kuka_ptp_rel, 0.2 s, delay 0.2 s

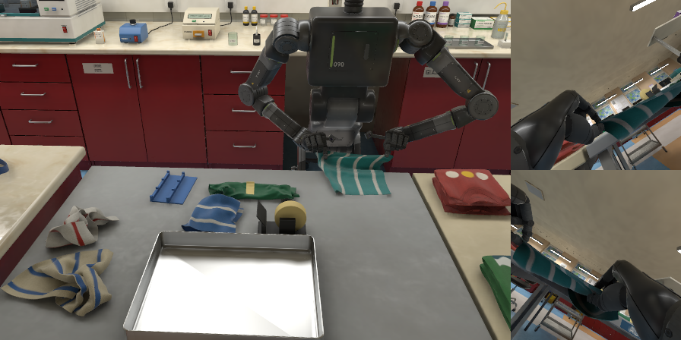R joints -29 25 -40 110 42 52 -46, 271 -88 806, 93 18 -33, 32 6 94, 0, tips 17 39 126, 16 53 126, 6 44 72, -10 40 64, -21 39 58. L joints 33 48 -115 117 -96 -92 118, 289 119 826, 89 -29 -34, -33 10 -94, 0, tips 17 -40 124, 17 -54 124, 7 -45 63, -10 -43 56, -22 -42 51. Torso joints 276. Base. Camera 1579 -262 1520, -86 -4 -51, -5 100 0

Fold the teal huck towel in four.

R: PTP_REL {A1 -0.84, A2 0.17, A3 0.95, A4 0.51, A5 0.58, A6 0.00, A7 -0.45}
